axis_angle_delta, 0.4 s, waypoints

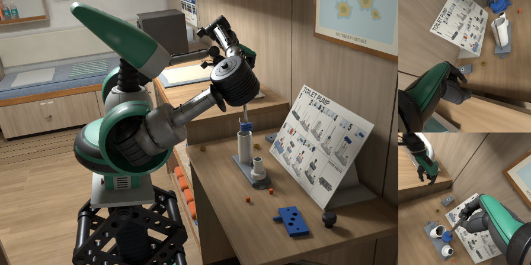R 444 115 1157, 3 4 -100, 86 50 4, 1, tips 15 38 124, 23 53 126, 6 55 125, -10 43 56, -22 42 51. L 493 379 974, -1 -1 -100, -64 77 0, 11, tips 15 -28 124, 15 -66 126, 6 -44 74, -10 -40 66, -22 -39 60. Base. Camera 66 -1104 1550, 15 89 -42, 97 -21 -10

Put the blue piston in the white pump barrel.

right position: -0.5 -0.8 0.1; rotation: 0.94 -0.35 -0.02 13.7; gripper: 0.0; thumb: 0.0 1.4 -0.5; index: -0.2 -1.0 -0.4; middle: 0.0 -0.9 -0.4; ring: 0.0 0.0 0.0; little: 0.0 0.0 0.0
left position: 0.0 0.0 0.0; gripper: 1.2; thumb: 0.0 0.0 0.0; index: 0.0 0.0 0.0; middle: 0.0 0.0 0.0; ring: 0.0 0.0 -0.1; little: 0.0 0.0 0.0
base: 0.0 0.0 0.0
